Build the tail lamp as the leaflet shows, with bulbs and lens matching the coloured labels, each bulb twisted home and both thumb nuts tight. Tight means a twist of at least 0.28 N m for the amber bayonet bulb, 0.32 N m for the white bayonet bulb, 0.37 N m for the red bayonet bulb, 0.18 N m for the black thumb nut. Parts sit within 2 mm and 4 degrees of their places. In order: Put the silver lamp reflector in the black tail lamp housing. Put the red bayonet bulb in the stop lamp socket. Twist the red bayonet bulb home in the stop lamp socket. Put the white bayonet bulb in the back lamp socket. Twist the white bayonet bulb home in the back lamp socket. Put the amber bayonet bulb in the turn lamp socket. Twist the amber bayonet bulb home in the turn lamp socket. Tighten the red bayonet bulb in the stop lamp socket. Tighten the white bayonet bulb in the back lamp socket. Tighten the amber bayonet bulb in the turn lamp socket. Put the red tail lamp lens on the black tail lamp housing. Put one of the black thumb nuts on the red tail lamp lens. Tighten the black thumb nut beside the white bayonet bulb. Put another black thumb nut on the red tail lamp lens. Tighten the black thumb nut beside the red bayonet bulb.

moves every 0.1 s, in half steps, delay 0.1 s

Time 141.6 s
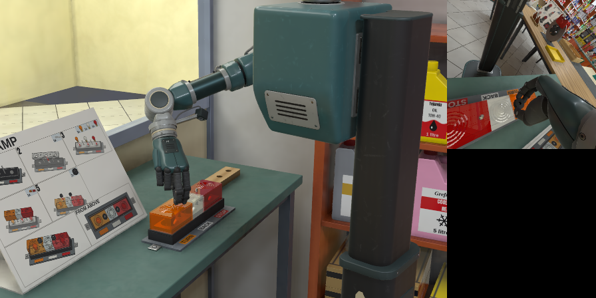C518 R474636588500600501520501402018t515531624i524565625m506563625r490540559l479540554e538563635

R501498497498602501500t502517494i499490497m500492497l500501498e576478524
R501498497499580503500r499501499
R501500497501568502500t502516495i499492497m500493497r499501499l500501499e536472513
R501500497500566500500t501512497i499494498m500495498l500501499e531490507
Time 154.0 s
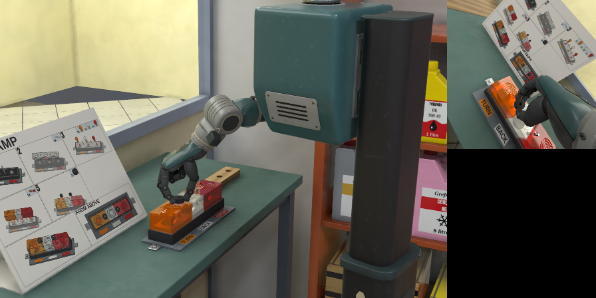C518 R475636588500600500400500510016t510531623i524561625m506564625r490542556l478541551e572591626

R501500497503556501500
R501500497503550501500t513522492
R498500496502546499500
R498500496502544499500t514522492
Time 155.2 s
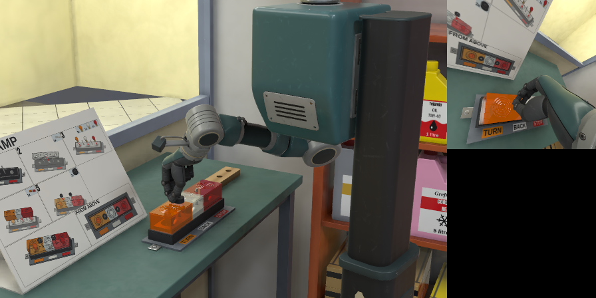C518 R473637588500600500446500584000t527546619i523556624m505562625r490543556l478541551e558609607

R503498496500500500500i498492497
hold
Rt491508497i498491497m499485494
hold
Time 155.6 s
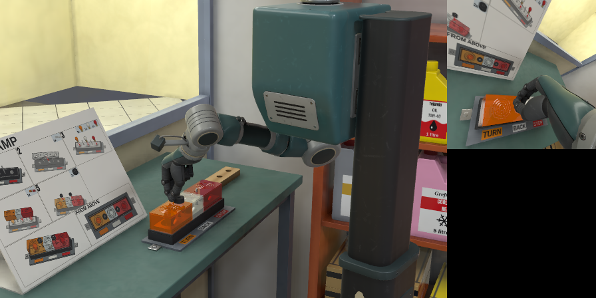C518 R473636588499600500447499585000t527546619i523556624m506561626r490543556l478541551e557609607

Rt492508497i499491497r500501500
R506500495499494498500t494503499i500495498m500490495r500500501
R510500493499488498500t491490503i500505500m501500498r500500503l500500503
R510500493499484498500t489477504i501515501m501510499r500498508l501498506
R508500494499486498500t489473505i501516501m501512499r500498506l500498504
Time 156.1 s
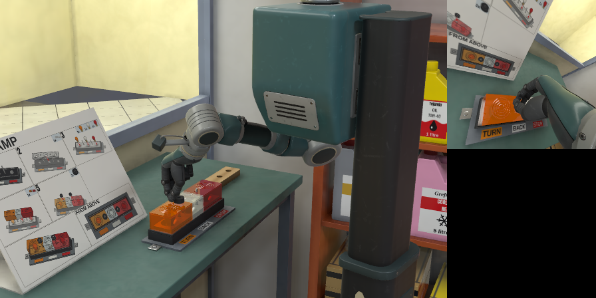C518 R473636588499600500444500583000t527547619i523557624m505561626r490543557l478541552e558609608

R508500494501490497500t486468506i500512501m501512500r500499503l500499502
R509502495501492497500t485471503m500506500r500500502l500500502
Rt494490500m500501500r500500502
Rt500502500i500501500
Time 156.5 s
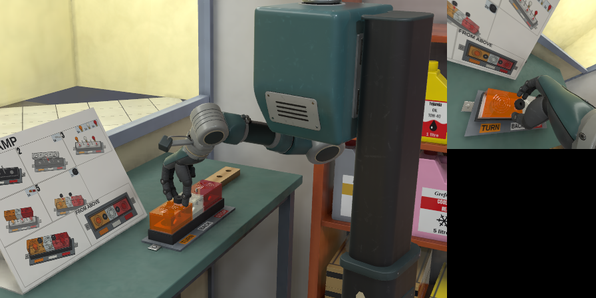C518 R475636588501600500438500579041t514517625i524572626m506574625r490541563l478540556e560608609

Rt503507500r500500502l500500502
hold
hold
Rl501499500
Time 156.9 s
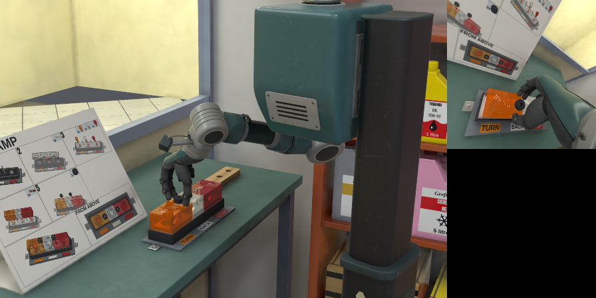C518 R474636588501600500437501578039t515519624i523573626m506573625r490541565l478540559e560608609

R500500500500486500500i500499500r500499500
R502502504500446500500t501507499i500496499m500497499l501500499
R505502506500410500500t500502500i500499500m500499500l500500501e564438575
R508500503498396501500t500508499i500496499m500496499r500500499l500500499e560420581
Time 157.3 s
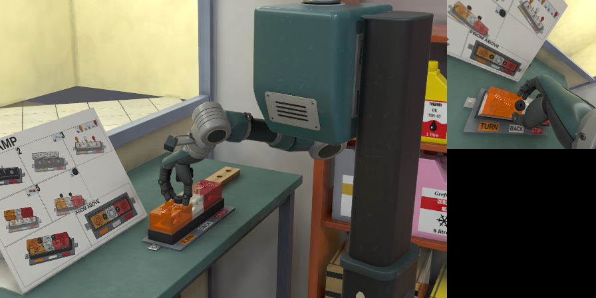C518 R474636588501600500425500566036t515521624i523572625m506573625r490540566l479539559e563605613

R504500498498394501500t500498501i500501501m500500501r500500501l500500501
R500500496497396499500
R500500496497400499500t500496501r500500501
R500500496496406500500i501502500m500501500e483428545
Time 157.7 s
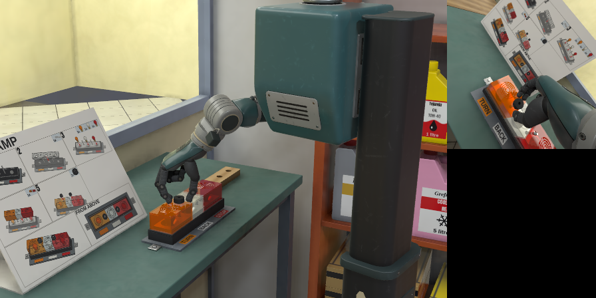C518 R475636589501600501400501494032t515524624i523571625m506571625r490540566l479539560e571588629

R499500498496412502500
R499500498498412501500t500507500i500493500m500494500
R498500496498410501500t500512500i500487500m500488500
R498500496497418499500
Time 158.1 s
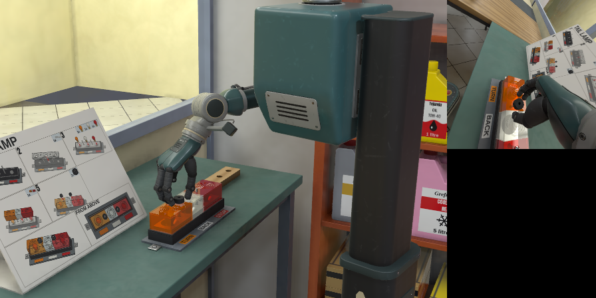C518 R475636589500600501426501433033t515523625i524571626m506571625r490540566l479539560e565577636

R500498496499448498500t500508498i499497499m500497499r500500499l500500499
R500500496500488500500t500516494i498494497m500497497r500500497l500500497
R501500497500538500500t501526489i498490495m500494495l501500497
R503500496500576500500m499493496r500500497
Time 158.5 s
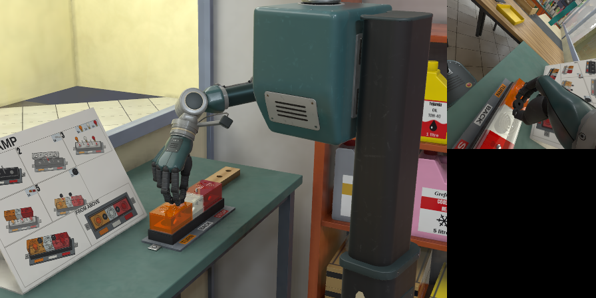C518 R474636588500600500456500410019t517529625i523564626m506563625r490540565l479539559e558576635

R502498495500590500500t502525491i498487496m499490496r500500497l501501497e563536483
R500498496500592500500t506523492r500500497e558560468
R500498496503594501500t510523492r500500497
R499498498503594501500t513524492i498490497m500488496r500500497l500500498
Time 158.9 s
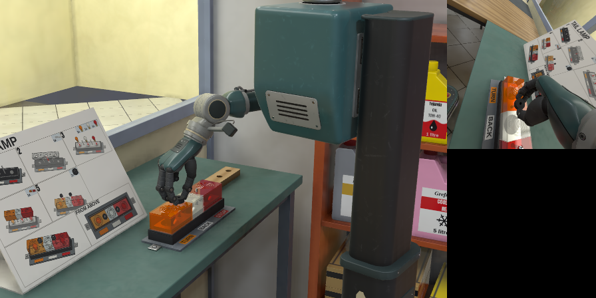C518 R475636588501600499413500451016t507532623i524562625m506564624r490540561l479540555e570582633

R498500501503586501500
R499500503503576501500t515524492r500501497l500500498
R499500503503568501500t517524491m499486494l500501498
R499500498502560499500
